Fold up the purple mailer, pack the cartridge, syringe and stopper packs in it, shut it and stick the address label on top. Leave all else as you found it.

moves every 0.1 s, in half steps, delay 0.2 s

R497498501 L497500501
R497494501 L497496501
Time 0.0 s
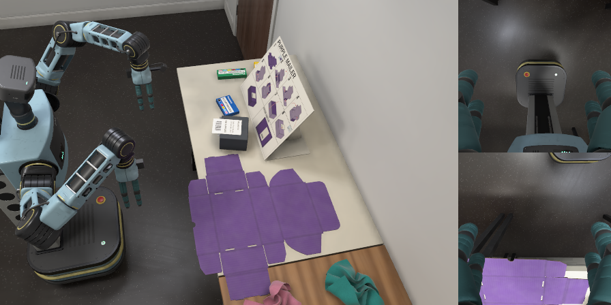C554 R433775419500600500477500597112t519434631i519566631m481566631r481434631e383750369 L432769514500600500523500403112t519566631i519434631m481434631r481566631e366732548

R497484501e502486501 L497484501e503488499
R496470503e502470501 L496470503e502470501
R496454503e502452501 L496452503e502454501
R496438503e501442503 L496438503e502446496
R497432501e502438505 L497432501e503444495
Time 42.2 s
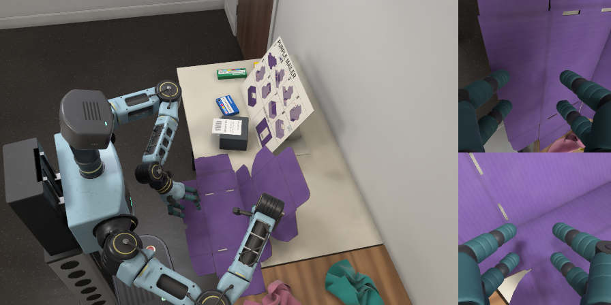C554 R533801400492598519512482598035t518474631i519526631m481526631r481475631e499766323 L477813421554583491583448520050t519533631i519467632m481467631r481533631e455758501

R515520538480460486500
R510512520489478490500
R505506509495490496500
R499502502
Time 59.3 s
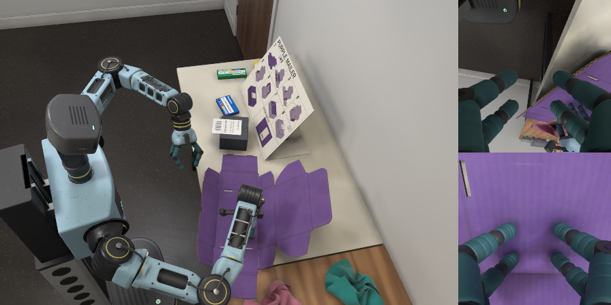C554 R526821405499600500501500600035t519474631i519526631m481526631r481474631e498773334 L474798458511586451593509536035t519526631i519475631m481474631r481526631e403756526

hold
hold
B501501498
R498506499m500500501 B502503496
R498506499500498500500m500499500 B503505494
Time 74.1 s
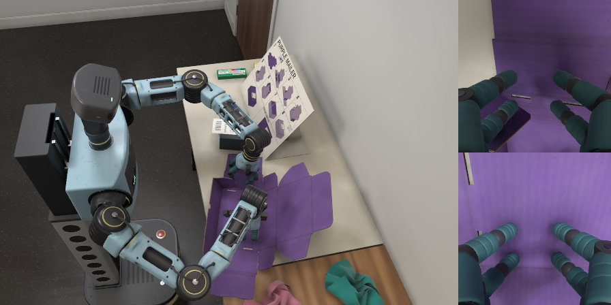C554 R529821404500600500505500600035t518475631i519526631m481526631r481475631e486774341 L524812456482598498598518493035t519526631i519475631m481473631r481526631e479752510

Rt500496501 L569488560455444492500
L575504530465458494500
L582522496479474497500
L580532472
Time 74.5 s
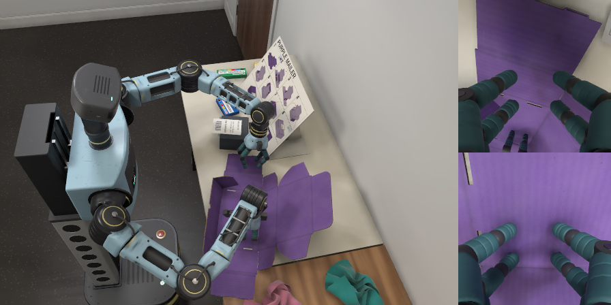C554 R529821404500600500505500600035t519475631i519526631m481526631r481474631e486773341 L534809469490595470597516519035t519526631i519475631m481474631r481526631e473754523

L568532466
Rm500501501 L547524472
hold
hold
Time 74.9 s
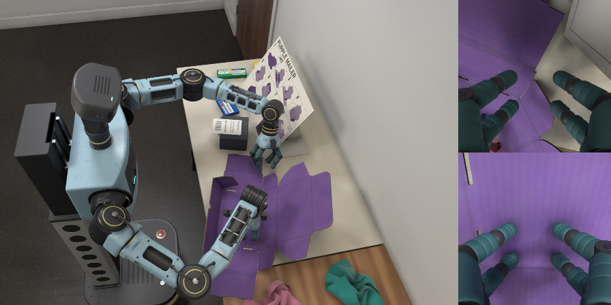C554 R529821404500600500504500600035t519474631i519526631m481526631r481474631e486773342 L547812468495592460594517528035t519526631i519475631m481474631r481526631e477758514

hold
hold
hold
Rt500494500i500510501m500503500r500498500 L498506486
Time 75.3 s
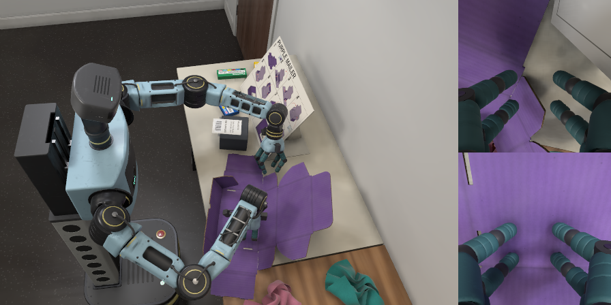C554 R529821404500600500504500600035t519474631i519525631m481526631r481474631e486773342 L550814466496592461594517528035t519526631i519475631m481474631r481526631e479759508

Rt500493500 L492512471
Ri500511501m500504500r500497500 L479514461501500498500
Ri500511502m500504501 L465508458e491496531
R498522499i500511502m500505501 L447494467503502499500
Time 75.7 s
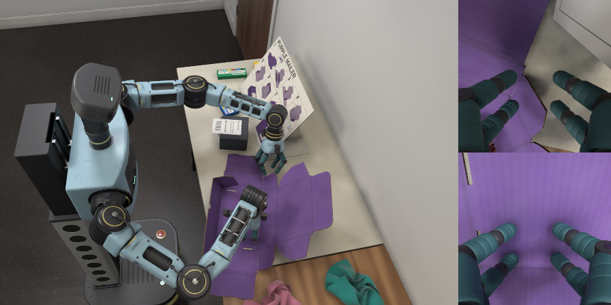C554 R529821404500600500504500600036t519473631i519525631m481526631r481474631e485773341 L550815464496592461594516528035t519526631i519475631m481474631r481526631e479759508

Ri500512502r500496501 L434480472505506498500
L428474469513514495500
Rt500494502m500505502 L431474460522526491500r500499500
Ri500513503m500506502r500496502 L444480442535540488500
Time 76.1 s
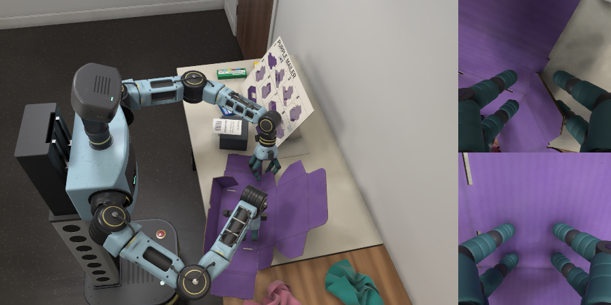C554 R529821404500600500504500600037t519473630i519526630m481526630r481474630e485774341 L542814458497593463595514528035t519526631i519475631m481474631r481526631e477758515

Rr500495502 L460492427545550486500r500496500
Rm500507502 L481504420548552488500
Ri500513502 L498516421545548491500r500496500
Rt500495501m500507501 L513524433532534493500
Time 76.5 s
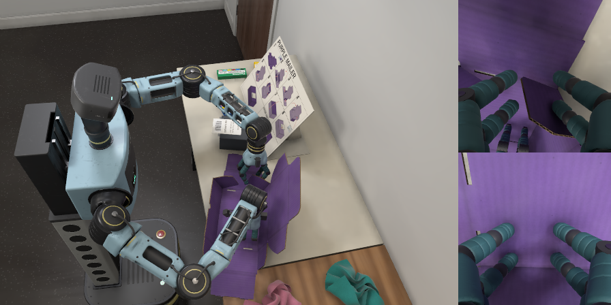C554 R529821404500600500504500600038t519472631i519526631m481526631r481473631e486773341 L533811451498598479599505512035t519526631i519475631m481474631r481528631e478753514

L521528448r500498500
Rm500507501 L525528463
Rr500494501 L524528474503502499500
L517520484r500501500
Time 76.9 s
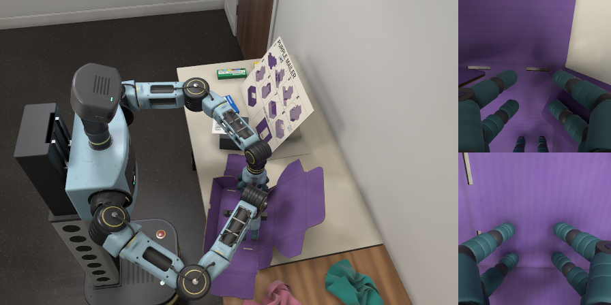C554 R529821404500600500504500600038t519472631i519527631m481527631r481474631e486773342 L533814440500600499600500491035t519526631i519475631m481474631r481523631e481752496

L510512489r500502500
Rr500493501 L503504495r500503500
L496504494r500504500e501492498
L482502487r500505500
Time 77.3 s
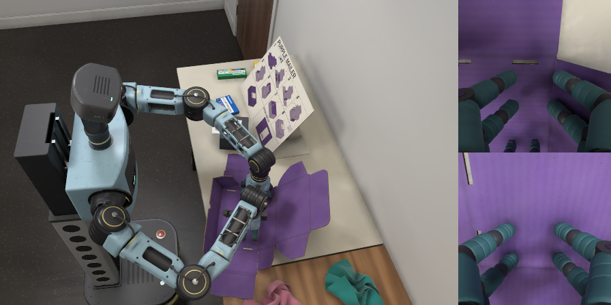C554 R529821404500600500504500600038t519472631i519527631m481528631r481474631e486773342 L536817437500600501600500490035t519526631i519475631m481474631r481522631e482754489

Ri500513501r500493501 L464502478r500505500
L449502473r500505500
L437502474
L430506479r500502501
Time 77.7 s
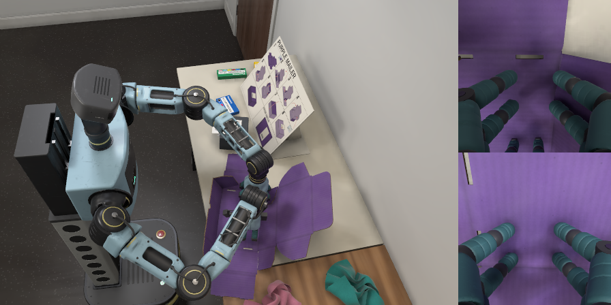C554 R529821404500600500504500600039t519472631i519527631m481528631r481473631e486774341 L534818435500600500600500490035t519526631i519475631m481474631r481525631e482753489

Rt500495501i500509501 L427510486
Ri500507501 L439516493t500500501r500498501
R498520499 L457522497
R498506499i500506501 L476528499r500498500
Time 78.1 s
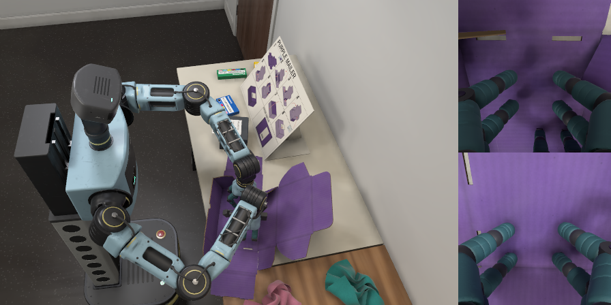C554 R529821404500600500504500600043t519472631i519531631m481527631r481472631e486774342 L523818431501600501600499490035t519526631i519475631m481474631r481528631e482752494

R498486495500498500500i500505502 L489528499
R494460477504486497500i500504501 L496526500
R487434454509472491500t500505499i500493499m500493499r500507499 Lt500499500r500498500
R481422424515452487500t500517495i500476493m500476493r500524493 Li500499501m500499501
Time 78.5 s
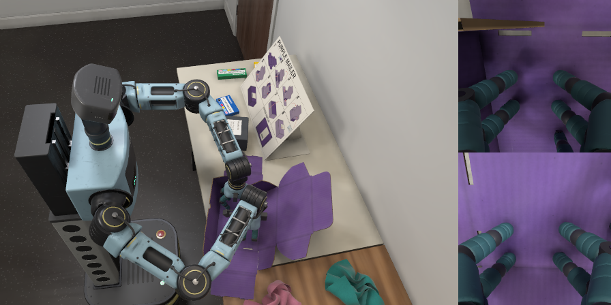C554 R529820403500600500504500600050t519468632i519535632m481531632r481468632e485773340 L518821430501600500600499490035t519526631i519475631m481475631r481527631e481753497

R479426401520438485500t500504499i500496499m500496499r500504499 Lm500498501r500497500
R485444379520428485500i500499500
R492462365523426485500r500491502 Lt500498500r500496500
R504480360521424484500e392454412 Li500498501
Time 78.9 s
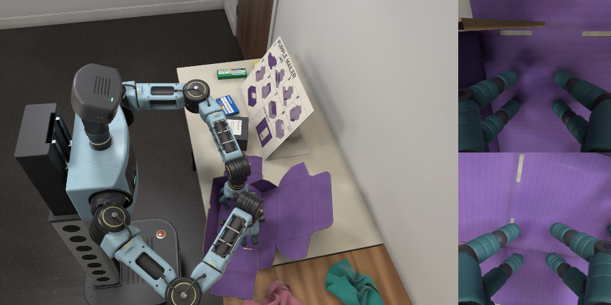C554 R526809394505600508482493598026t519479629i519521629m481518629r481482629e479769329 L518821430501600500600499490035t519527631i519475631m481476630r481527631e481753497

R516496363522424482500i500501500
R543518390522424482500 Lm500497502r500495500
R566542419522426482500 Lt500498500
R574550449519438485500
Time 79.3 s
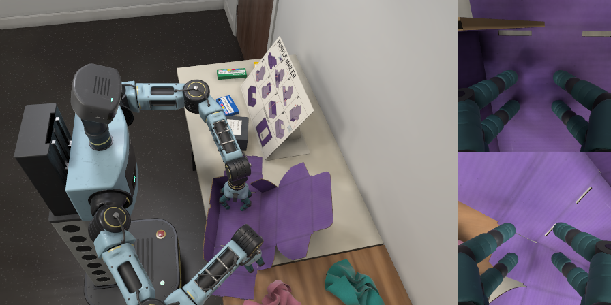C554 R527805372508597524442485580037t519473631i519527631m481527631r481473631e462762314 L518821430501600500600499490035t519526631i519475631m481475630r481527631e481753497

R565548472515452487500 Lt500497500r500494500
R542530487 Li500498502
R520516496503486495500
hold
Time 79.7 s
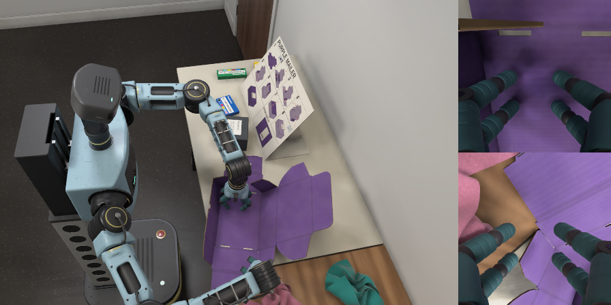C554 R537811361504593538416483551038t519473631i519527631m481527631r481473631e463765315 L518821430501600500600499490035t519526631i519475631m481475631r481527631e481753497

R501502503 Lm500497501r500494499
Li500498501
R501500503
Lt500499499
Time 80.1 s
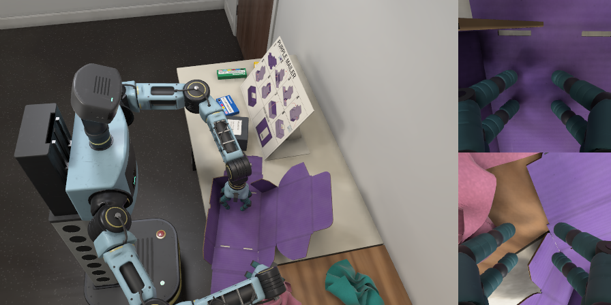C554 R539813360504592539413484546038t519473631i519527631m481527631r481473631e465766316 L518821430500600500600500490034t519525631i519475631m481475631r481527631e481753496

hold
R504500502 Lt500499500i500497501m500496502r500498500
Lm500495502
R504500502 Lt500501500r500499500
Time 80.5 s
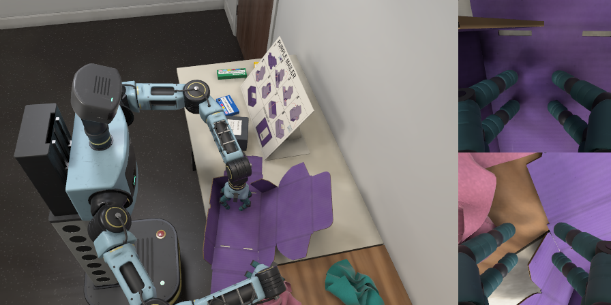C554 R540813361504592539413484546038t519473631i519527631m481527631r481473631e465766316 L518821430500600500600500490033t519524630i519475631m481476631r481523630e481753496

Li500496502r500499501
Lt500501501r500500501
Lt500501501m500494502
Lr500501501
R501502507t500502499i500496499m500496499r500504499 Lt500502501i500495502
R504508520t500509498i500486497m500486497r500514497 Lm500493502r500502501
R504514538t500504500i500493499m500493499r500506499
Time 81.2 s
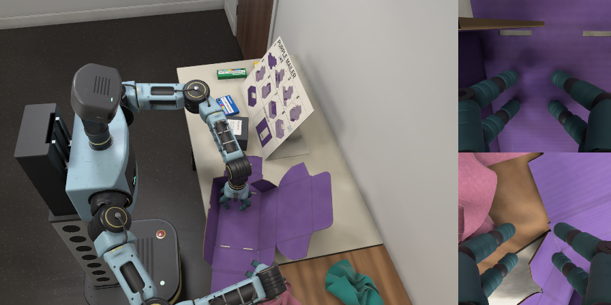C554 R540813361504592539413484546038t519473631i519527631m481527631r481473631e465766317 L518821430500600500600500490033t519524631i519475631m481476631r481523631e481753496

R501520552498498499500t500510498i500484496m500484496r500515496 Lt500503501r500503501
R487518554496492498500t500496502i500507502m500507502r500493502 Li500494502
R471508541493488496500t500495501i500508502 Lm500492502r500504501
R457494533488498501500r500488503
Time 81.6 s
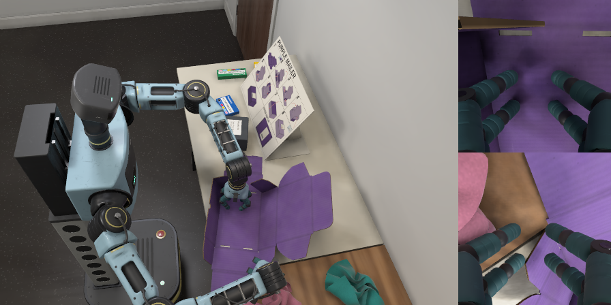C554 R540815365504592539413484546022t519479630i519517629m481517629r481482629e467767318 L518821430500600500600500490033t519524631i519476631m481476631r481523631e481753496

R454478531485520508500r500494501 Lr500505501
R456470536483544516500m500502500 Lt500504501i500493502
R460466545481560520500 Lm500491503r500506502
R467468555481568522500
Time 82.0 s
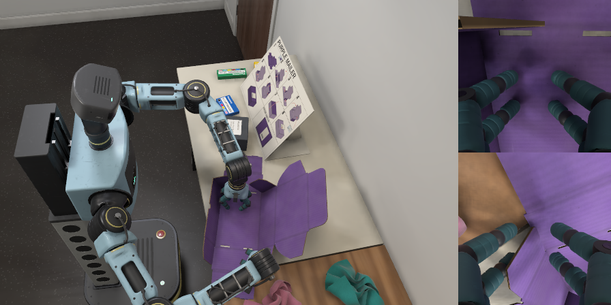C554 R535815371504594533412487546033t519475631i519524631m481525631r481473631e466767317 L518821430500600501600500490033t519524631i519476631m481476631r481523631e481753496

R474470563481572522500r500502500 Lr500507502
R485476568481574520500e551500541 Li500492501m500490502
R493482574481574515500r500506499 Lt500504500m500489502r500507501
R503486562484564514500r500508499 Li500491501r500508501
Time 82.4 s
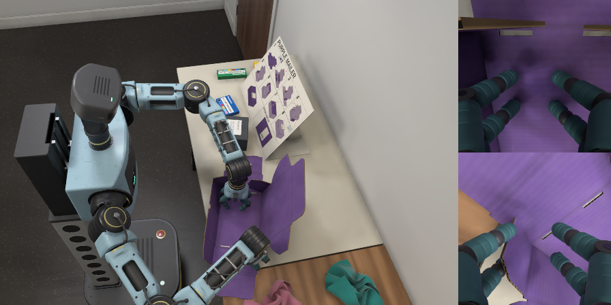C554 R529810379503598522436485576034t519474631i519525631m481525631r481470632e469767319 L518821430500600500600500490033t519525631i519476631m481476631r481523631e481753496

R514492536490546511500r500510498 Lt500505500
R521496502499526511500r500512498 Lt499504501m500488502
R524496469507508508500r500510498 Lr500509502
R525496452512496508500 Lm500488502
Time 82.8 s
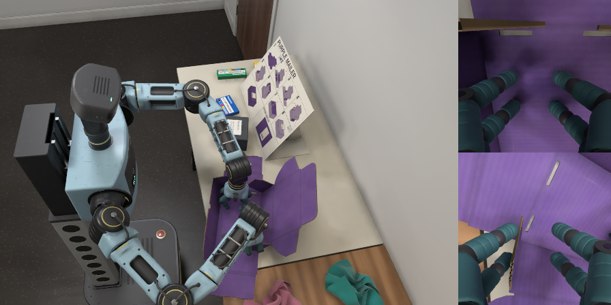C554 R528807388500599512470489595034t519475631i519525631m481525631r481470632e477767327 L518821430500600500600500490035t519526631i519475631m481476631r481524631e481753496

R526498446514488507500
R532506453514480507500 Lt500503501i500491502m500487502r500509502
R535518470516468508500r500501499
R534524485514464507500r500497501 Lt500502501
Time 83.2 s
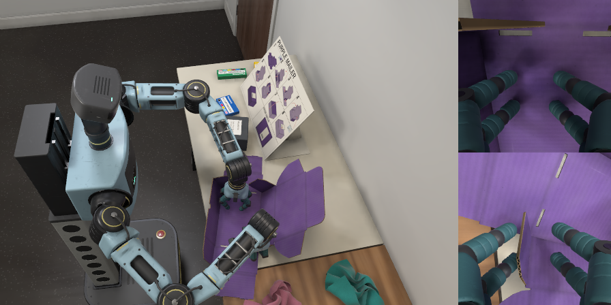C554 R532806383496599516473483595034t519475631i519525631m481525631r481478630e477766326 L518821430500600500600500490036t518526631i519475631m481476631r481524631e481753496

R529524496511468505500r500495501 Lr500510501
R520518501508476502500 Lr500510501
R511512501 Lm500487502r500510501
Lm500487503r500508502
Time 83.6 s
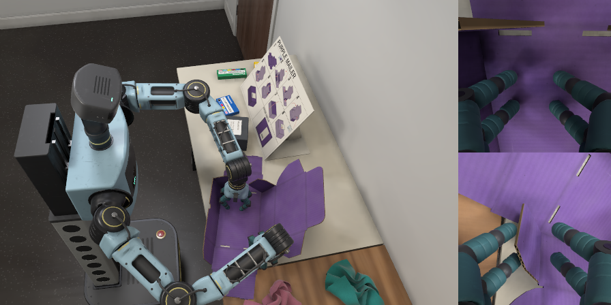C554 R537809379488596523457474586034t519474631i519525631m481525631r481478630e479768329 L518821430500600500600500490036t518526631i519474631m481475631r481525631e481753496

hold
Li500492502r500505502
R500500500 Lt500502501m500486502
hold
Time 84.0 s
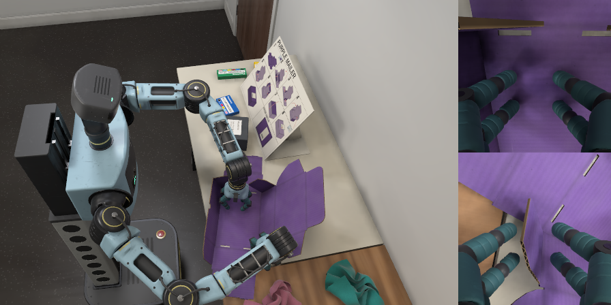C554 R539811379486596525452472583034t519474631i519525631m481525631r481475631e479768330 L518821430500600500600500490036t518526631i519474631m481475631r481528631e481753496

Lm500486502r500504501
R500500500
R501500498 Lr500503501
Li500493502
Lr500502501
Lt501502501
Lr500501501
